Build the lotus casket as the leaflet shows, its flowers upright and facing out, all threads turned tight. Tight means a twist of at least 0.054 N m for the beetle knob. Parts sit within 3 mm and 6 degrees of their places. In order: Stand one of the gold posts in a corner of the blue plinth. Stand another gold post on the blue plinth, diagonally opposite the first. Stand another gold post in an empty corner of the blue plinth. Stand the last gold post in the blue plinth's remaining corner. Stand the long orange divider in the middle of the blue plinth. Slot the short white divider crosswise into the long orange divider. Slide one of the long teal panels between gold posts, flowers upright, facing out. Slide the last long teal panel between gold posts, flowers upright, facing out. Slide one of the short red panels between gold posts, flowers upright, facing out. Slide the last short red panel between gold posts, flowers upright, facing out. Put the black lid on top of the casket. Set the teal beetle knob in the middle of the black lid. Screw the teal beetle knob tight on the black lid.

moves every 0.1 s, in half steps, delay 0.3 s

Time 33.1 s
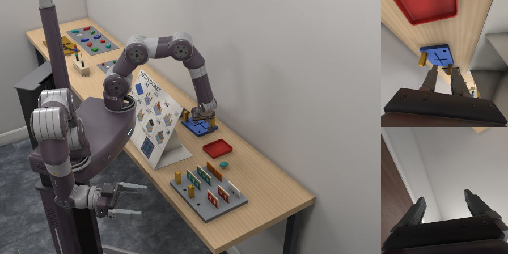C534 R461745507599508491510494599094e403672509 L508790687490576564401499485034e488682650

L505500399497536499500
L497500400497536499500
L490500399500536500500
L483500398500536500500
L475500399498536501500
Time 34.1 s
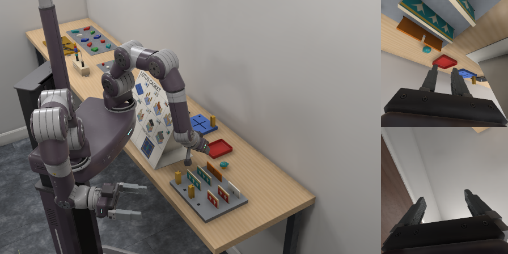C534 R461745507599508491510494599094e403672509 L508790631533576556414500551034e472680612

L466504404498532501500
L474506407498528501500
L483510413497524499500
L491510432498518501500
L497508453498512501500
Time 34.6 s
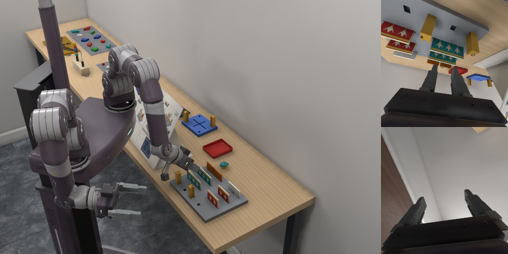C534 R461745507599508491510494599094e403672509 L498790603550575543435500576034e457681598

L498506477
hold
L501498502
hold
hold
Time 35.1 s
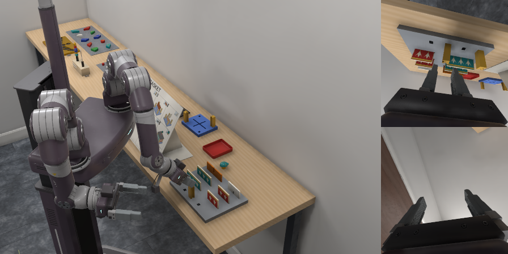C534 R461745507599508491510494599094e403672509 L496793587555576535446501584034e452685591

hold
hold
L500500504
hold
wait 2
L503512507
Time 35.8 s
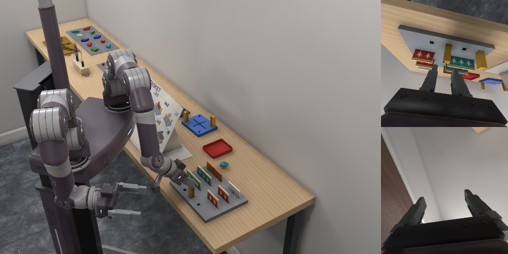C534 R461745507599508491510494599094e403672509 L496793587555576535446501584034e452685591

L509526511
L509532511500502500500
L506532508
L502524505
L502512504500500500500
L499504503
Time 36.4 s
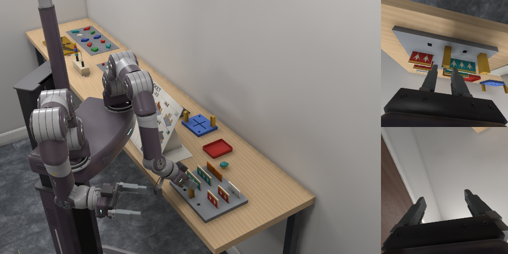C534 R461745507599508491510494599094e403672509 L498797588555576535446501584034e454689591

hold
hold
L499498503500500500466
hold
hold
